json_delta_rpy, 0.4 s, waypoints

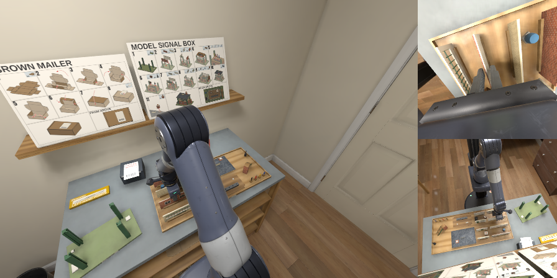R 471 44 61, -1 0 -100, 100 -3 -1, 16. Base. Camera 16 111 755, 68 -39 -62, -50 -87 0

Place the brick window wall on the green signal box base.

{"arm": {"grip": 0.00}, "base": {"forward": -0.1, "left": 0.0, "turn_left": 0.0}}
